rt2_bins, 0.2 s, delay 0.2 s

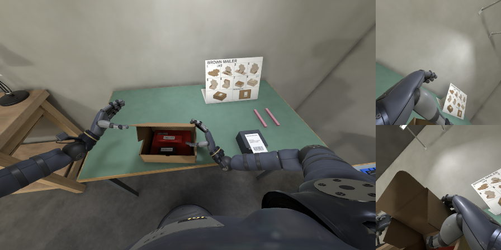R 461 -107 972, 48 88 -3, 70 -36 62, 92, tips 15 2 124, 21 115 119, 5 102 125, -13 111 120, -26 96 107. L 553 167 1086, 14 -99 -3, -95 -13 -29, 96, tips 15 17 120, 21 -111 121, 4 -111 123, -12 -112 119, -28 -109 98. Base. Head -13 51. Camera 123 -18 1478, 61 -14 -78, -23 -97 0

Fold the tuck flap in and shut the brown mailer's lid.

0 128 128 128 128 128 128 58 128 138 128 128 122 130 128 124 129 128 127 128 128 132 126 127 106 141 129 134 131 0 128 128 128 128 128 128 128 128 128 128 128 128 128 128 128 128 128 128 128 128
